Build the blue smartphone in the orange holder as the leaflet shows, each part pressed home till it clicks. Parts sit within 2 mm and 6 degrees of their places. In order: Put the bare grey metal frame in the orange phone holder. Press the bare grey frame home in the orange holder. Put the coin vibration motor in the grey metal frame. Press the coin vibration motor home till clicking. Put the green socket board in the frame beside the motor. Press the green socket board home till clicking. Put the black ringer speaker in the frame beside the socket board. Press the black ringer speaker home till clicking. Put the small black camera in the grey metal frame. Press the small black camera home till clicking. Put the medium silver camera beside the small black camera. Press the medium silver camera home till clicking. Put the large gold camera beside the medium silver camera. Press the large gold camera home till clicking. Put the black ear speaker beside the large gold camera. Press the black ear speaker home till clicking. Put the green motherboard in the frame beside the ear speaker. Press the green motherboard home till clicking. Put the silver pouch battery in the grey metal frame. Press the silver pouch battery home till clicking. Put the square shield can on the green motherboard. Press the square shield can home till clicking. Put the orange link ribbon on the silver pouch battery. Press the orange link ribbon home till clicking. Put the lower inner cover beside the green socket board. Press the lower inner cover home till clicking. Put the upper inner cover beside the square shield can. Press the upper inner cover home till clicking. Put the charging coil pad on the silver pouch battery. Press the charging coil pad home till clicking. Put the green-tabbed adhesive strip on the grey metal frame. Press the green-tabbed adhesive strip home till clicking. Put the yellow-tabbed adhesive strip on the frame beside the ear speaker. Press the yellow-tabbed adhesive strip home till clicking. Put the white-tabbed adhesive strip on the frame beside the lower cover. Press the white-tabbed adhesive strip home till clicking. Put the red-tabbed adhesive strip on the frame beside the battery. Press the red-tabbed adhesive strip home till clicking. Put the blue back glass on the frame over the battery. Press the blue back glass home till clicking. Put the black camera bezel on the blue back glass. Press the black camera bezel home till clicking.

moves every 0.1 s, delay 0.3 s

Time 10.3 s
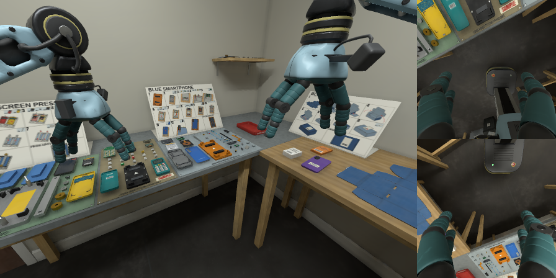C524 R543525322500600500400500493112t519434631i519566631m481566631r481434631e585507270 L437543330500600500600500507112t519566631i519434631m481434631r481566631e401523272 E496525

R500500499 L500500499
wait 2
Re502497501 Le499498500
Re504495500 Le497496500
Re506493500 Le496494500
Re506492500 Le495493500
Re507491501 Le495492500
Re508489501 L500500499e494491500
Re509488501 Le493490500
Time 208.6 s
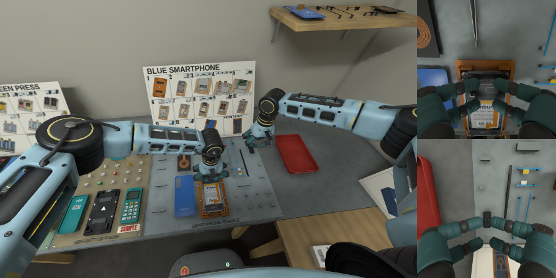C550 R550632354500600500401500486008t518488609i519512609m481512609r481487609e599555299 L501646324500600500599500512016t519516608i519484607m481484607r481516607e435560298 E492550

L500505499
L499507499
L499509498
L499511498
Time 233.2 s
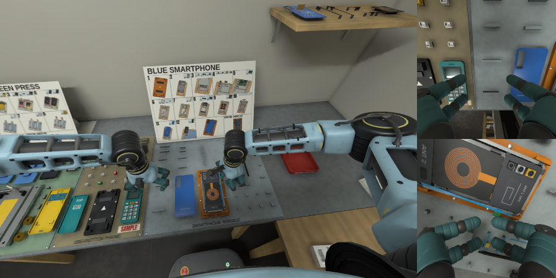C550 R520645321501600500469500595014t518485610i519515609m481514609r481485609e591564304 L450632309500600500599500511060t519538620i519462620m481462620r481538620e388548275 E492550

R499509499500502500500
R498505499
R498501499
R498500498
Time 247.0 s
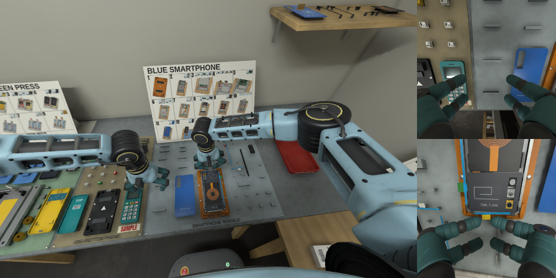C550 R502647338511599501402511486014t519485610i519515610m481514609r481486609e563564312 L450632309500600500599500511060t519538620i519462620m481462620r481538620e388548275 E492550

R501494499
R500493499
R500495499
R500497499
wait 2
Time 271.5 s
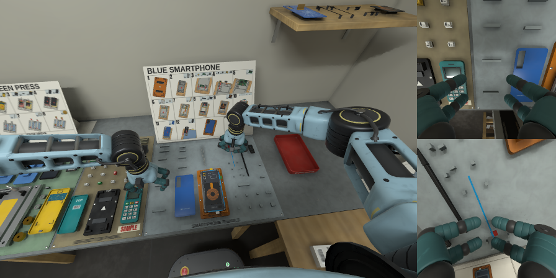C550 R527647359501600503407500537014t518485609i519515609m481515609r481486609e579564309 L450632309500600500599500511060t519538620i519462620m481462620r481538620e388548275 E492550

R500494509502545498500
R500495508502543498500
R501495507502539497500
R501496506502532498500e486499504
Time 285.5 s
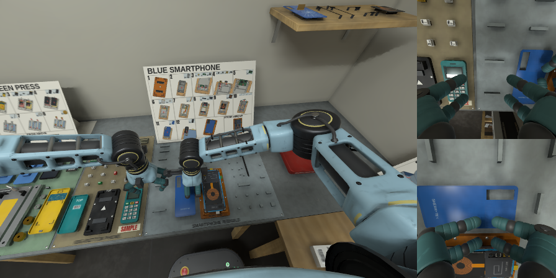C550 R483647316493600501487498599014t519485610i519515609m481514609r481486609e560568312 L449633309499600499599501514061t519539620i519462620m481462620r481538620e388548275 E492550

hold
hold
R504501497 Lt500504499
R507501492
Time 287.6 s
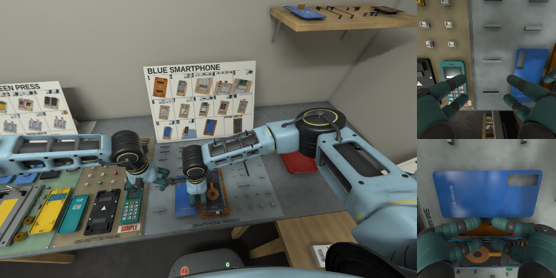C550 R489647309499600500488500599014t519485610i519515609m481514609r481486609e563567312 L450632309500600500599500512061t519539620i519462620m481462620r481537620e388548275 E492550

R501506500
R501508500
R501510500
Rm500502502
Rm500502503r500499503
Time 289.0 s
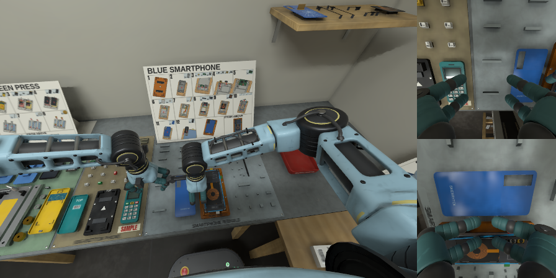C550 R489643309499600500489500599014t519485610i519515609m481516612r481485612e563566312 L450632309500600500599500512061t519539620i519462620m481462620r481539620e388548275 E492550

Lr500499500
Rr500500499
hold
hold
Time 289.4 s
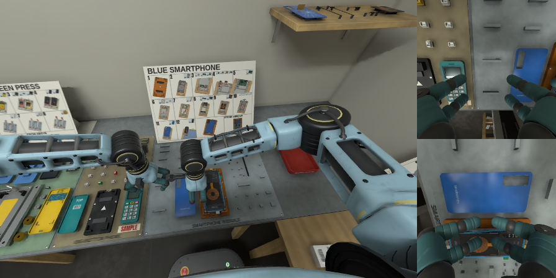C550 R489641309500600500489500599014t519485610i519515609m481515610r481485610e563565312 L450632309500600500599500512061t519539620i519462620m481462620r481539620e388548275 E492550

R495502505
R489506511
R483511516
R481515517
R486516513
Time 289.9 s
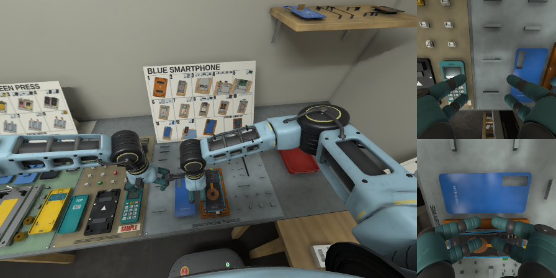C550 R488642311500600500489500599014t519485610i519515609m481515610r481485609e561566312 L450632309500600500599500512061t519539620i519462620m481462620r481539620e388548275 E492550

R494515507
R500512504
Lt500505499
R503505502 Lt500506499
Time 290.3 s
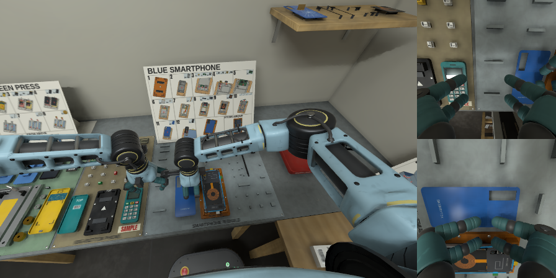C550 R483646315496600501487498599014t519485610i519515609m481515610r481485609e558568312 L449633310500600499599500514057t519534621i519462620m481462620r481539620e389548275 E492550

R503503502
R504503502 Lt500506499
R505503502 Lt500506499
R505503502
R505503502 Lt500505500
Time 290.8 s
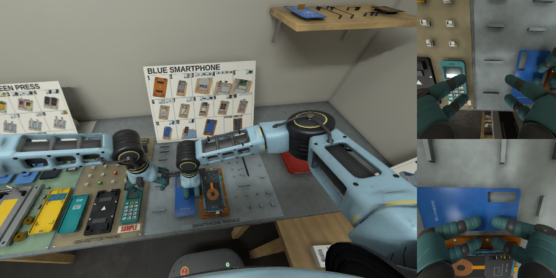C550 R483648316496600503486497599014t519485610i519515609m481515610r481485609e558569312 L449633310499600498599501514059t519536620i519462620m481462620r481538620e389548276 E492550

hold
Lt500503500
hold
R501502502
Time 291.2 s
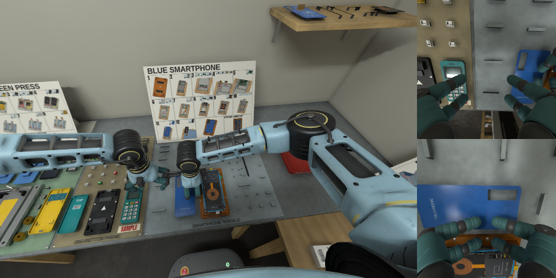C550 R484648316497600503486497599014t519485610i519515609m481515610r481485609e558569312 L450633310499600499599501514062t519539620i519462620m481462620r481538620e389548276 E492550

Lt500501499
hold
R500501501e491499500
R499499501 Lt500501500
R499493501
R500488501
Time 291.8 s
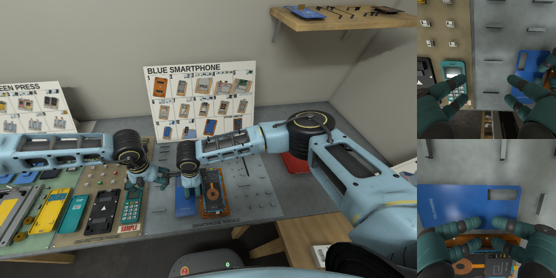C550 R484648316497600503486497599014t519485610i519515609m481515610r481485609e558569312 L450633310499600499599501514061t519539620i519462620m481462620r481538620e389548276 E492550

R500488501
hold
R500496502
Lt500499500
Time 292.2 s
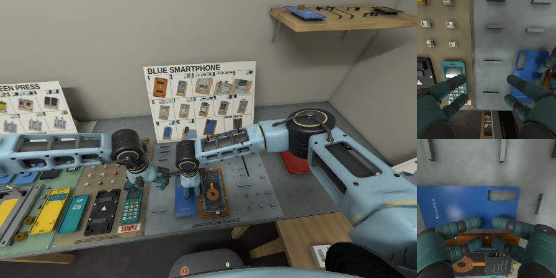C550 R483646316498600502486497599014t519485610i519515609m481515610r481485609e557567312 L450632310501600499599499514062t519539620i519462620m481462620r481538620e388548275 E492550

hold
R501498501
R504498498
R507499494
R512500487
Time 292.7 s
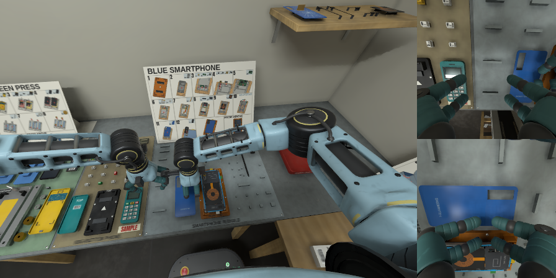C550 R483645316499600503486497599014t519485610i519515609m481515610r481485609e557567312 L450632310501600499599499514061t519539620i519462620m481462620r481538620e388548275 E492550

R516501482
R516501482
R512501485
R507503491
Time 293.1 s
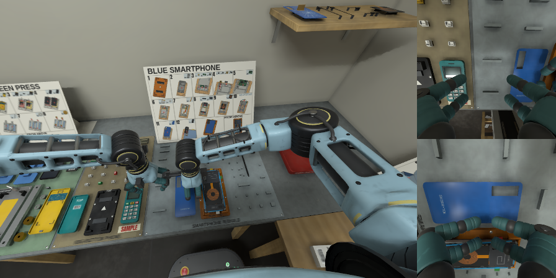C550 R486645313499600501488499599014t519485610i519515609m481515610r481485609e558567312 L450633309500600500599500512061t519538620i519462620m481462620r481538620e388548275 E492550

R503504496
R501505499
R501504499
R501503499
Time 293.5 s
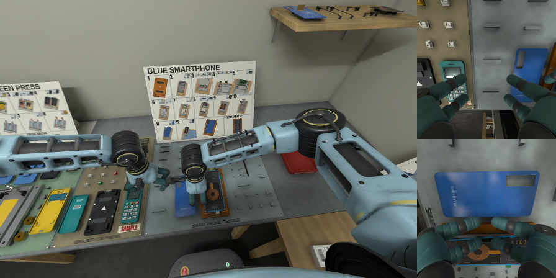C550 R489646309499600500489500599014t519485610i519515609m481515610r481485609e562568312 L450633309500600500599500512061t519538620i519462620m481462620r481537620e388548275 E492550

Lr500502500
R501502500
R501501502 Lr500503500
Rm500501500
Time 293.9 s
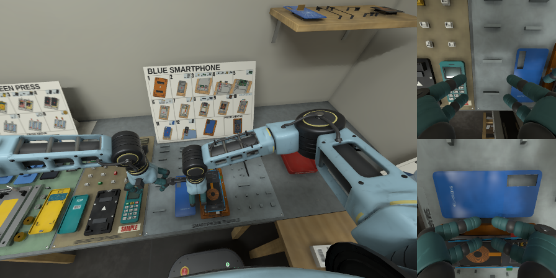C550 R489647309499600500489500599014t519485610i519515609m481514609r481486609e563568312 L450633309500600500599500512061t519538620i519462620m481462620r481537620e388548275 E492550

Lr500503499
R501503500 Lr500503499
R500505500
R500507500m500501501
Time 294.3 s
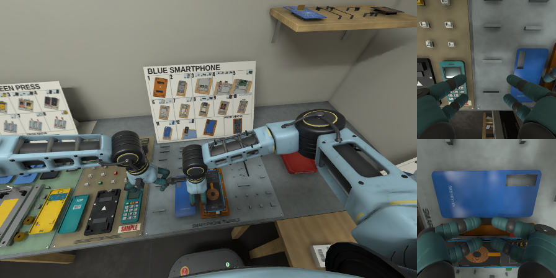C550 R489647309499600500489500599014t519485610i519515609m481514609r481486609e563568312 L450633309500600500599500512061t519538620i519462620m481462620r481537620e388548275 E492550

R500508500r500499501 Lr500504499
R501509500
R501511500
Rm500502503r500499503
R501510499m500502504r500499504
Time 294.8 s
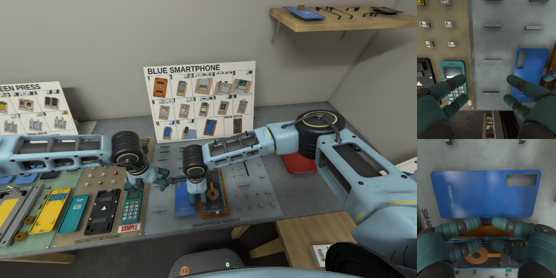C550 R489647310498600500489500599014t519485610i519515609m481514607r481486607e563569312 L450633310500600500599500512061t519538620i519462620m481462620r481537620e388548275 E492550

Rm500502505r500499505
R501508499m500502506r500499506 Lr500505500
R501500499e495495502
R501490499m500502507r500499507e497492502
R501484499e498491502 Lr500505499
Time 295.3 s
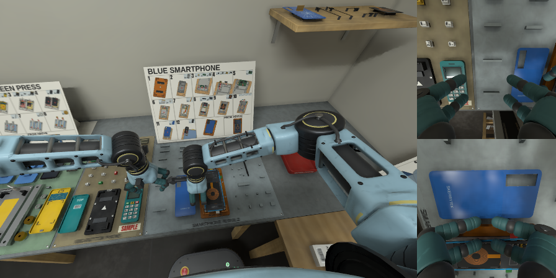C550 R489648310498600500489500599014t519485610i519515609m481514606r481485606e563569312 L450633310500600501599500511061t519538620i519462620m481462620r481537620e388548276 E492550

R500481499m500502504e499490502 Lr500503499
R501486499m500500498r500500498 Lr500500499
Rm500499497 Lr500499500
Rm500499497r500501497 Lr500499500
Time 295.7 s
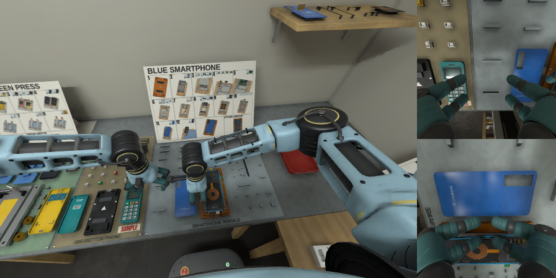C550 R489644309499600500489500599014t519485610i519515609m481516613r481485613e563567312 L450632309500600500599500512061t519538620i519462620m481462620r481540620e388548275 E492550

Rm500499498
Rr500500499
Rr500500499
hold
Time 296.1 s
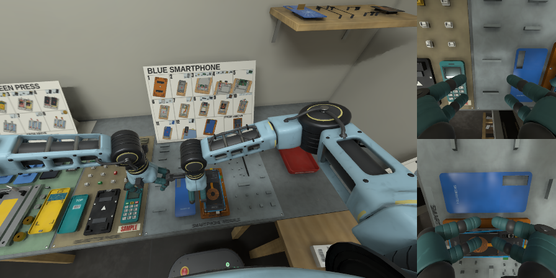C550 R489641310500600500489500599014t519485610i519515609m481515610r481485610e563564312 L450632309500600500599500512061t519538620i519462620m481462620r481539620e388548275 E492550

L496500498
L489500498
R497500502 L477500496
R491503507 L464499495e481497473
R485507513 L461499494
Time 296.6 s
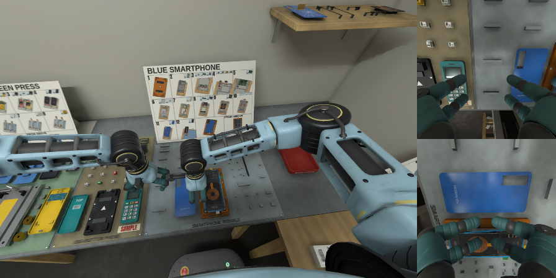C550 R489641310500600500489500599014t519485610i519515609m481514609r481485609e563564312 L448632309500600500599500512061t519538620i519462620m481462620r481538620e387548274 E492550

R481513517 L467499495
R484516515 L479500496
R491517509 L490500498
R498513503
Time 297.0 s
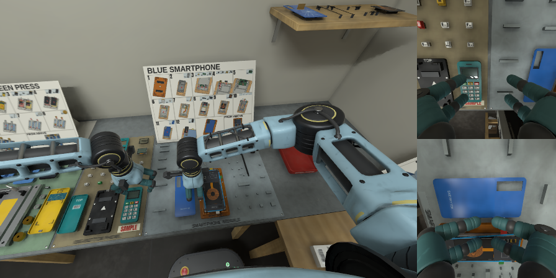C550 R486643313500600500489500599014t519485610i519515609m481514609r481485609e560565313 L438632308501600501599499512061t519538620i519462620m481462620r481538620e382547267 E492550

R502508500
R503502500
R503500500
R503500500
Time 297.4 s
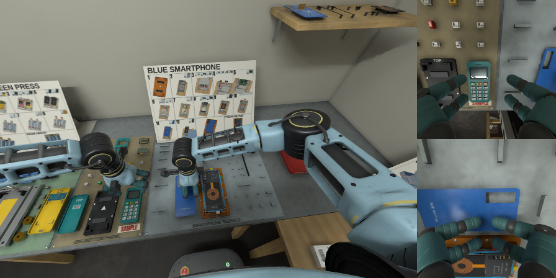C550 R483648316500600500489500599014t519485610i519515609m481514609r481485609e555569312 L434632307500600500599500512061t519538620i519462620m481462620r481538620e380547262 E492550

R504500500
hold
R504499499
R503499499
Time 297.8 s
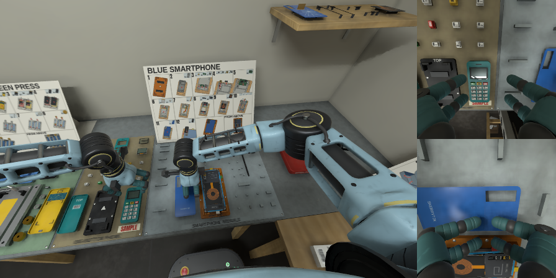C550 R483648316500600500489500599014t519485610i519515609m481514609r481485609e556569312 L434632307500600500599500512061t519538620i519462620m481462620r481538620e380547262 E492550

hold
hold
hold
R500500499
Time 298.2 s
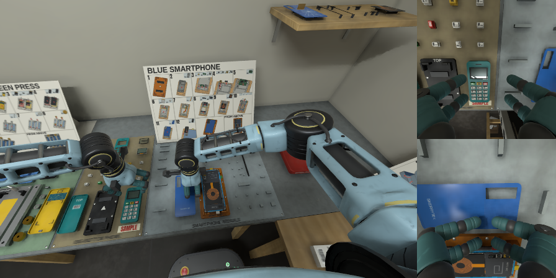C550 R484648316500600500489500599014t519485610i519515609m481514609r481485609e557569312 L434632307500600500599500512061t519538620i519462620m481462620r481538620e380547262 E492550

hold
R499499499
R498498499
R498495499
R499490499
R501486499
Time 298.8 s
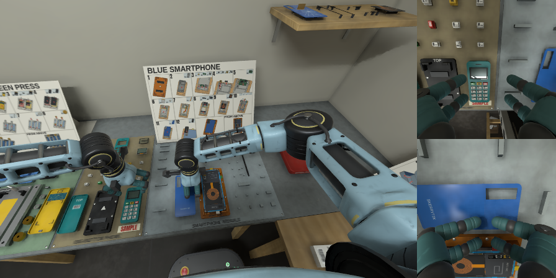C550 R484648316500600500489500599014t519485610i519515609m481514609r481485609e556569312 L434632307500600500599500512061t519538620i519462620m481462620r481538620e380547262 E492550

R503485497
R508487492
R514490485
R517493481e515492501
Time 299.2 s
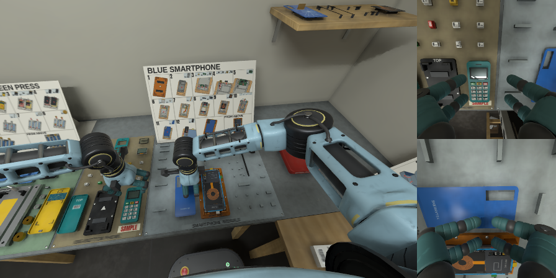C550 R483646316500600500489500599014t519485610i519515609m481514609r481485609e556568312 L434632307500600500599500512061t519538620i519462620m481462620r481538620e380547262 E492550

R516496483
R511498488
hold
hold
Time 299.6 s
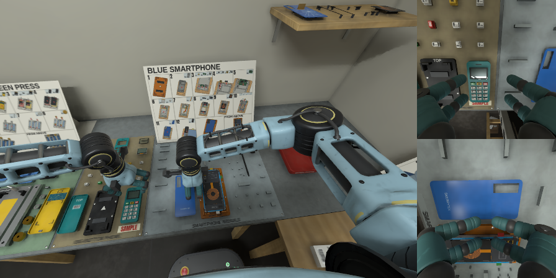C550 R487642311499600500489500599014t519485610i519515609m481514609r481485609e562565312 L434632307500600500599500512061t519538620i519462620m481462620r481538620e380547262 E492550

hold
hold
hold
hold
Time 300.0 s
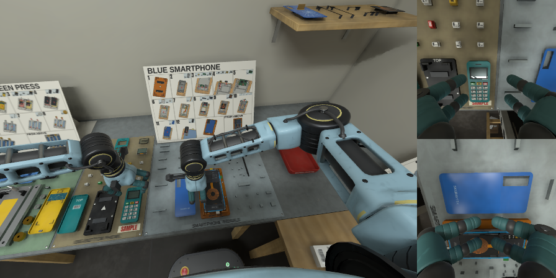C550 R489642309500600500489500599014t519485610i519515609m481514609r481485609e563565312 L434632307500600500599500512061t519538620i519462620m481462620r481538620e380547262 E492550

R502500500 L502499500
hold
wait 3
R501501499
R501503499
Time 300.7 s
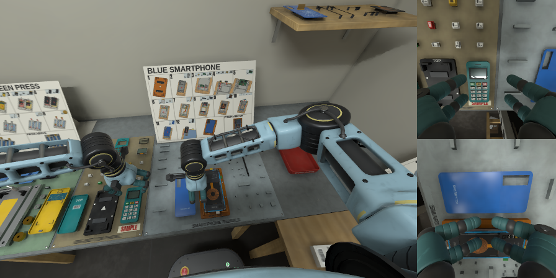C550 R489642310500600500489500599014t519485610i519515609m481514609r481485609e563565312 L434632308500600500599500512061t519538620i519462620m481462620r481538620e380547262 E492550

R501509499
R501514499
R501514499
R501509499
hold
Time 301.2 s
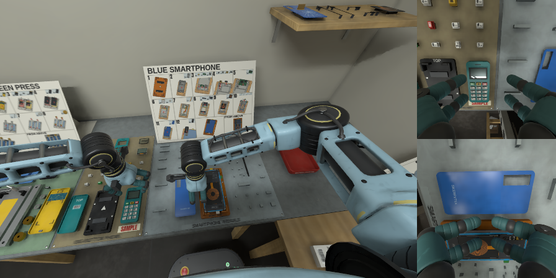C550 R489644310500600500489500599014t519485610i519515609m481514609r481485609e562566312 L434632308500600500599500512061t519538620i519462620m481462620r481538620e380547262 E492550

hold
hold
hold
R500501499
hold
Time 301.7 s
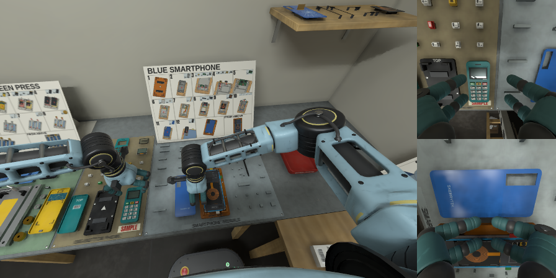C550 R489647310500600500489500599014t519485610i519515609m481514608r481486608e562567312 L434632308500600500599500512061t519538620i519462620m481462620r481538620e380547263 E492550

R500503499m500501501r500499501
R500505499r500499502
R501507499
R501509499m500501502
hold
Rm500501503
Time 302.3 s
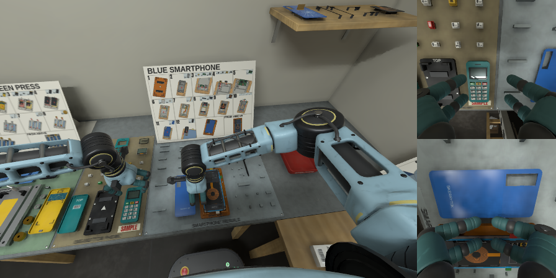C550 R489647310500600500489500599014t519485610i519515609m481514608r481486608e561567312 L434632308500600500599500512061t519538620i519462620m481462620r481538620e380547263 E492550

Rm500501504r500499504
R501506499r500499505
R501498499m500501505
R501490499r500498505
R501484500r500498505
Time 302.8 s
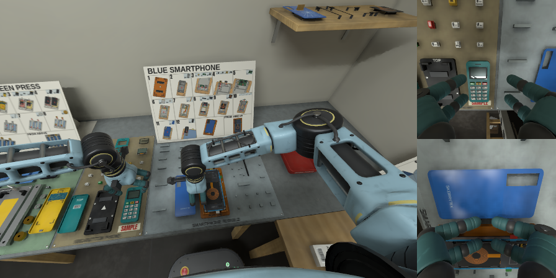C550 R489647310501600500489500599014t519485610i519515609m481514607r481486607e561568312 L434632308500600500599500512061t519538620i519462620m481462620r481538620e380548263 E492550

R501481499r500499502
R501485499m500500499r500500499
Rm500499497r500501497 L501499498
hold
